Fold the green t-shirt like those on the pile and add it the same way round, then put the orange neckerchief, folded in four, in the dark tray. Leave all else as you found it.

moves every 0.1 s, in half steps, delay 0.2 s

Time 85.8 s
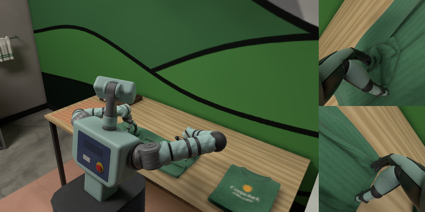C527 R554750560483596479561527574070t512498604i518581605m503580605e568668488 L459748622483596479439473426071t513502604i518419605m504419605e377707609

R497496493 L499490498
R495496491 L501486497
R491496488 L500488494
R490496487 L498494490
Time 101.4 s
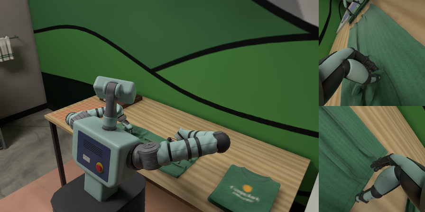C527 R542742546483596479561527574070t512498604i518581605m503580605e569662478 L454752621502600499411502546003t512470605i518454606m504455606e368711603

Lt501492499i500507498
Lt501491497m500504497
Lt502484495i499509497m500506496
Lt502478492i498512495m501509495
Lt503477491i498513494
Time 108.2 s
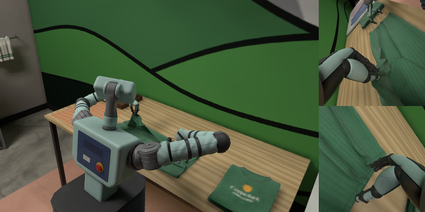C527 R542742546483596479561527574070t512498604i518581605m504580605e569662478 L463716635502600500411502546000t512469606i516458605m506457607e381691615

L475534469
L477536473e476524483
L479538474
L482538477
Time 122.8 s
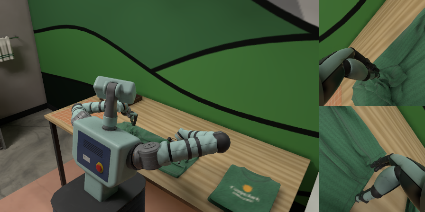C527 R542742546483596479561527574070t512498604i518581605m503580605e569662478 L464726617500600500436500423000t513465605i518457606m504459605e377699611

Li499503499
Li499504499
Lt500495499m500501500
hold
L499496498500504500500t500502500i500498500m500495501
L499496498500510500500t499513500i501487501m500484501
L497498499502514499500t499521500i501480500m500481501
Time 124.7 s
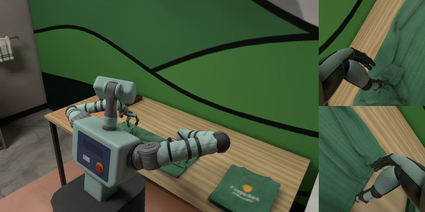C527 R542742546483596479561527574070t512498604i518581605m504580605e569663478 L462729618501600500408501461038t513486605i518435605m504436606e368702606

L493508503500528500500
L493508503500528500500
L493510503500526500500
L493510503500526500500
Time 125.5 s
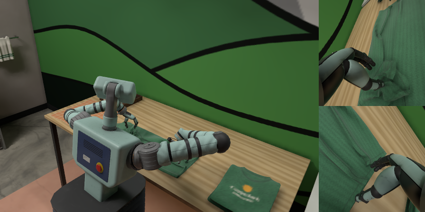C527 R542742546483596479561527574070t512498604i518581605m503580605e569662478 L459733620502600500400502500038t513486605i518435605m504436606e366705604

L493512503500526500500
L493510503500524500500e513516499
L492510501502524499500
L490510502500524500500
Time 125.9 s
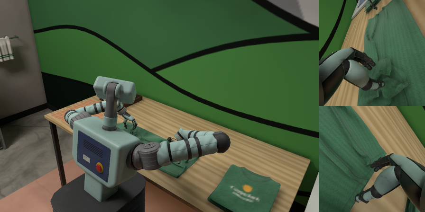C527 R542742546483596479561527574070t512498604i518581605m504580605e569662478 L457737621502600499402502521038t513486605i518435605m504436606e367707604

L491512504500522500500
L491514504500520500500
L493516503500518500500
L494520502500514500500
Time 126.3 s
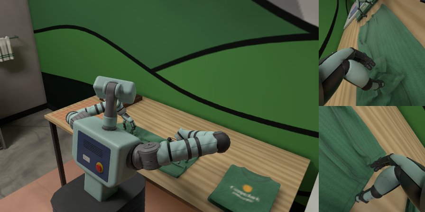C527 R542742546483596479561527574070t512498604i518581605m503580605e569662478 L455740622503600499408503540038t513486605i518435605m504436606e369710604

L496524501501510502500
L499530498
L499534496
L499520498
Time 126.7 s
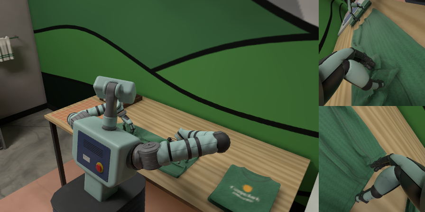C527 R542742546483596479561527574070t512498604i518581605m503580605e569662478 L454745623502600499413502549038t513486605i518435605m504436606e371712603

L499504498
hold
hold
L499496498
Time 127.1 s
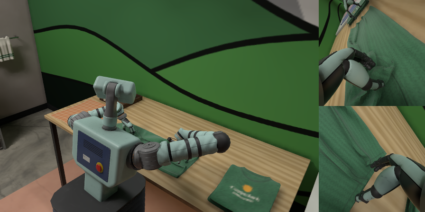C527 R542742546483596479561527574070t512498604i518581605m503580605e569662478 L454750623502600499413502549038t513486605i518435605m504436606e371715602

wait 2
Lt500494500i500504500m500504500
Lt500493500i500505500m500506500
Lt500493500i500505500
Lt500494500i500505500m500506500
Lt500495500i500505500m500506500
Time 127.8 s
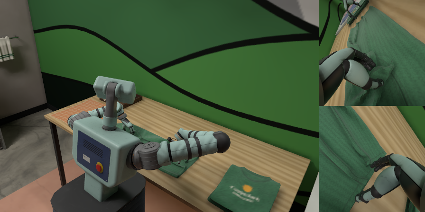C527 R542742546483596479561527574070t512498604i518581605m503580605e569662478 L454750623502600499413502549029t513481605i518439605m504440606e371715602

Lt500495500i500505500m500506500
Lt500495500i500505500m500506500
Lt500494500i500505500m500506500
Lt500494500i500505500m500506500
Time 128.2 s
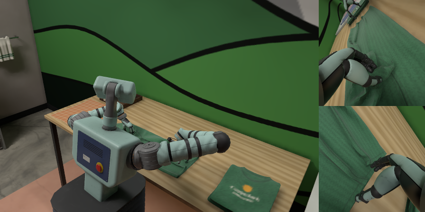C527 R542742546483596479561527574070t512498604i518581605m503580605e569662478 L454750623502600499413502549017t513475605i518445605m504447606e371715602

Lt500494500i500505500m500506500
Lt500494500i500505500m500506500
Lt500494500i500506500m500506500
Lt500493499i500506500m500507499
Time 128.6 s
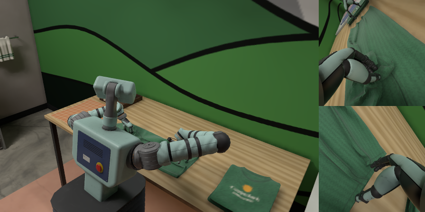C527 R542742546483596479561527574070t512498604i518581605m503580605e569662478 L454750623502600499413502549004t513469605i518451606m504454606e371715602

Lt500491499i500507499m500507499
Lt500495498i500509497
Lt501489497i499507498m500505497
Lt502479493i499513495m501509495
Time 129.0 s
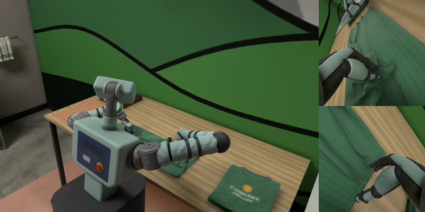C527 R542742546483596479561527574070t512498604i518581605m503580605e569662478 L454750623502600499413502549001t512469606i518454607m503457607e371715602

Lt503470489i498517493m501511494
Lt503469488
hold
Li498515493
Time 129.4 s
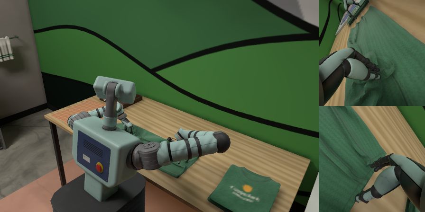C527 R542742546483596479561527574070t512498604i518581605m504580605e569662478 L454750623502600499413502549000t513468606i519458606m504457607e371715602

hold
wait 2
L497490499
L496484500
L493480498
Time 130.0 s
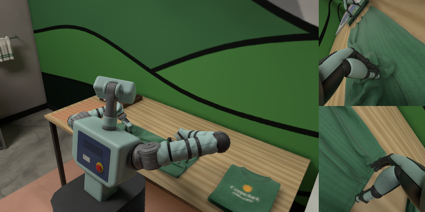C527 R542742546483596479561527574070t512498604i518581605m503580605e569662478 L454750623502600499413502549000t513468606i518457606m507457608e371714602

L491478499
L491476499
L489474500
L488474502
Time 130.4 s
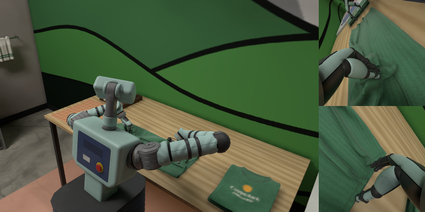C527 R542742546483596479561527574070t512498604i518581605m503580605e569662478 L452747623502600499413502549000t513468606i518457606m507457608e370712603

L486474503
L486474503
L486476503
L486476501
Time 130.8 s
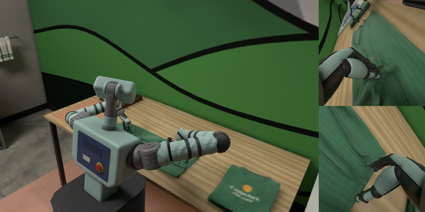C527 R542742546483596479561527574070t512498604i518581605m503580605e569662478 L450741624502600499413502549000t513468606i518457606m507457608e367707603

L484476504
L484480504
L484482504
L488484502
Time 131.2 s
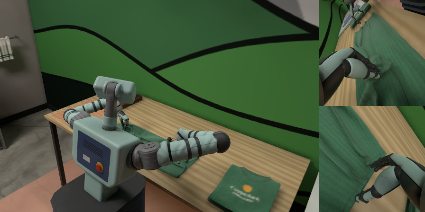C527 R542742546483596479561527574070t512498604i518581605m503580605e569662478 L446736626502600499413502549000t513468606i518457606m507457608e364704603

L490486502e500500500
hold
L497496499
hold
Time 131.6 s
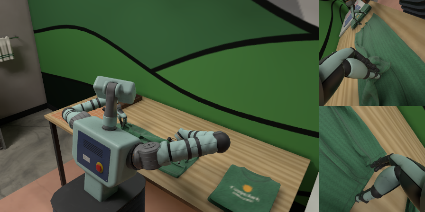C527 R542742546483596479561527574070t512498604i518581605m504580605e569662478 L444734627502600499413502549000t513468606i518457606m507457608e363703603

L499496498
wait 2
L495502498
L491508499
L489512500
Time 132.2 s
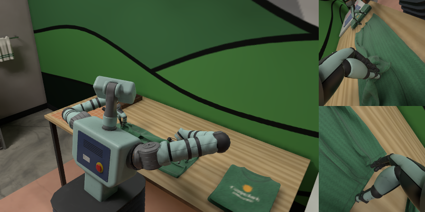C527 R542742546483596479561527574070t512498604i518581605m503580605e569662478 L443734627502600499413502549000t513468606i518457606m507457608e363703603

L487512501
L487516499
L487518499
L489518500
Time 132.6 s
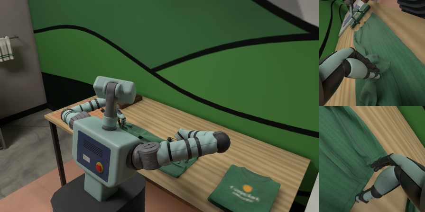C527 R542742546483596479561527574070t512498604i518581605m504580605e569662478 L441738627502600499413502549000t513468606i518457606m507457608e362705601

L491520499
L491520499
L491520499
L493520498
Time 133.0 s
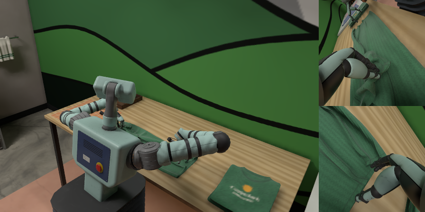C527 R542742546483596479561527574070t512498604i518581605m503580605e569662478 L439742628502600499413502549000t513468606i518457606m507457608e361707600

L495518498
L496516500
L497512499
hold
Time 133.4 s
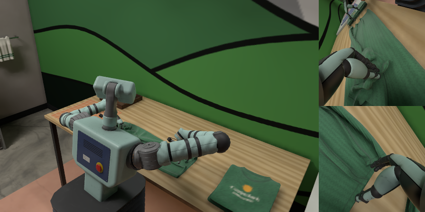C527 R542742546483596479561527574070t512498604i518581605m503580605e569662478 L437748628502600499413502549000t513468606i518457606m507457608e360710598

L499498498
hold
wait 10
L505488496
L510476494
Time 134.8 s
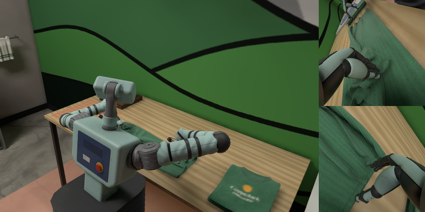C527 R542742546483596479561527574070t512498604i518581605m504580605e569662478 L437749628502600499413502549000t513468606i518457606m507457608e360710598

L515470494
L518468495
L518464497
L519462499
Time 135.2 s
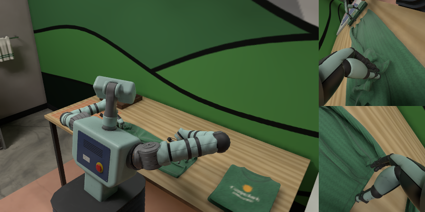C527 R542742546483596479561527574070t512498604i518581605m503580605e569662478 L440744628502600499413502549000t513468606i518457606m507457608e362707600

L520462501
L520462503
L522460507
L525456510
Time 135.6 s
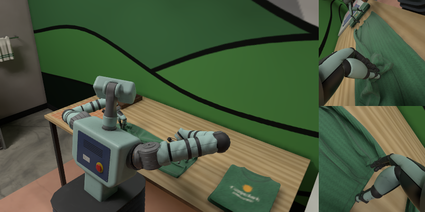C527 R542742546483596479561527574070t512498604i518581605m503580605e569662478 L444737628502600499413502549000t513468606i518457606m507457608e364705603

L527456515
L529456519
L529458521
L532460522
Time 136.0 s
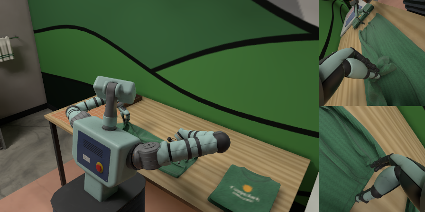C527 R542742546483596479561527574070t512498604i518581605m503580605e569662478 L449729631502600499413502549000t513468606i518457606m507457608e369700608

L532464526
L530468527
L530472527
L529476530
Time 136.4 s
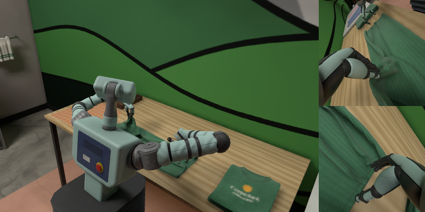C527 R542742546483596479561527574070t512498604i518581605m503580605e569662478 L457720637502600498413502549000t513468606i518457606m507457608e381696614

L529478530
L529480530
L529480530
L527482530
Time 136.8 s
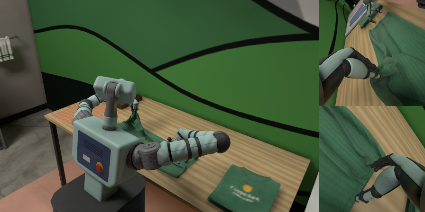C527 R542742546483596479561527574070t512498604i518581605m504580605e569662478 L464715644502600498413502549000t513468606i518457606m507457608e391693617

L526484529
L525488527
L523490527
L521490526
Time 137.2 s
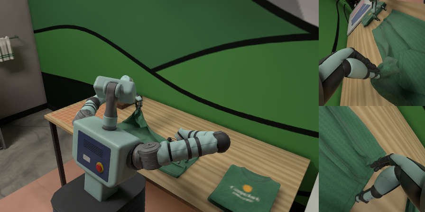C527 R542742546483596479561527574070t512498604i518581605m503580605e569662478 L470713651502600498413502549000t513468606i518457606m507457608e399690618

L519492522
L515494518
L507494508
L502496499502500499500
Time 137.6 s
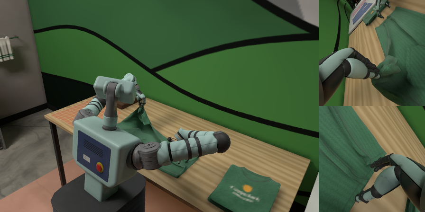C527 R542742546483596479561527574070t512498604i518581605m503580605e569662478 L475711657502600498413502549000t513468606i518457606m507457608e409687619

hold
hold
hold
hold
hold
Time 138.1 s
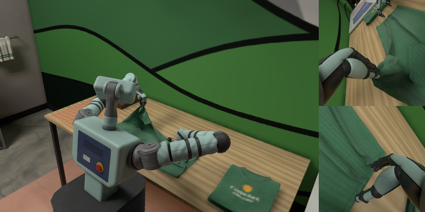C527 R542742546483596479561527574070t512498604i518581605m503580605e569662478 L476711658502600499413502549000t513468606i518457606m507457608e412686619

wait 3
L492498490
L486500480
L481502473
L480504471
L480506469
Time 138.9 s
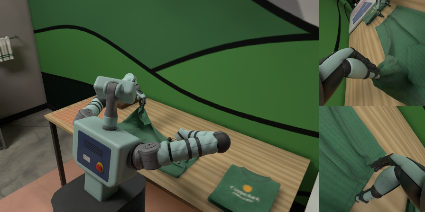C527 R542742546483596479561527574070t512498604i518581605m504580605e569662478 L475712657502600499413502549000t513468606i518457606m507457608e408688619

L477510468
L477512468
L478512466
L475514464
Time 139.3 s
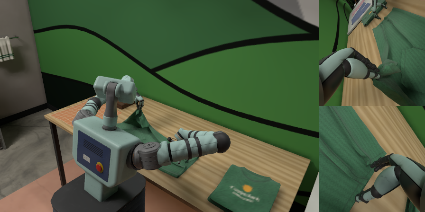C527 R542742546483596479561527574070t512498604i518581605m503580605e569662478 L470714650502600500413502549000t513468606i518457606m507457608e399691618

L475516464e468524489
L476520466
L476524466
L478528466
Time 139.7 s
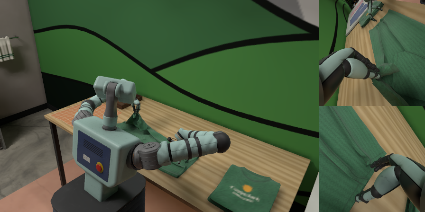C527 R542742546483596479561527574070t512498604i518581605m503580605e569662478 L465718643502600500413502549000t513468606i518457606m507457608e389696616

L478532466
L479532467
L480532469
L481532473
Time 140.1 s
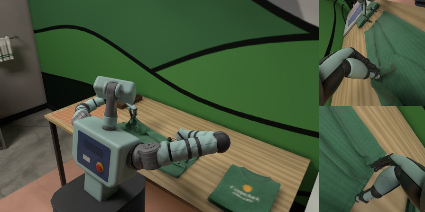C527 R542742546483596479561527574070t512498604i518581605m503580605e569662478 L459726635502600499413502549000t513468606i518457606m507457608e379701612

L484534476
L486534480
L486534480
L486532482
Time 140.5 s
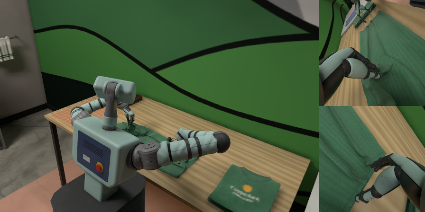C527 R542742546483596479561527574070t512498604i518581605m503580605e569662478 L456734630502600499413502549000t513468606i518457606m507457608e374705608

L489530483
L492530486
L493528488
L494524490
